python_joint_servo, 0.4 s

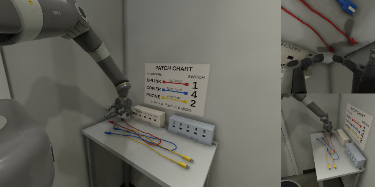R joints -45 68 -25 76 -97 -30 33, 717 404 51, 34 33 -88, -62 78 5, 24, tips 0 -24 158, 30 125 157, 0 23 160, -30 125 156. Torso joints 913. Camera 126 -241 421, 75 62 -23, 64 -77 1
arm.servo_j([-0.778, 1.190, -0.434, 1.331, -1.691, -0.515, 0.577])
arm.gripper.move(0.024)
arm.move_thumb(0.000, -0.024, 0.158)
arm.move_index(0.030, 0.125, 0.157)
arm.move_middle(0.000, 0.023, 0.160)
arm.move_ring(-0.030, 0.125, 0.156)
torso.move(0.913)

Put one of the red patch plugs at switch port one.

arm.servo_j([-0.718, 1.247, -0.406, 1.198, -1.735, -0.653, 0.467])
arm.move_index(0.030, 0.125, 0.156)
arm.move_ring(-0.030, 0.126, 0.156)
